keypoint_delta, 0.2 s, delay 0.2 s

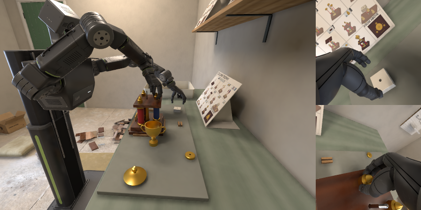R -8 244 728, 0 100 0, 58 0 -81, 19, tips 13 23 104, 20 55 106, 5 54 105, -8 36 47, -18 35 43. L 139 357 940, -2 100 -8, -97 0 23, 63, tips 12 -1 105, 20 -77 105, 5 -77 106, -8 -34 56, -18 -33 50. Base. Camera 440, 0 37 93, 100 0 0

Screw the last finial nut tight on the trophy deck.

R501501501490499496509499501t501498500i500502500m500502500r500499500l500500500 L500500500505500499496501501t500500500i500500500m500501500r500500499l501500500 B500500500
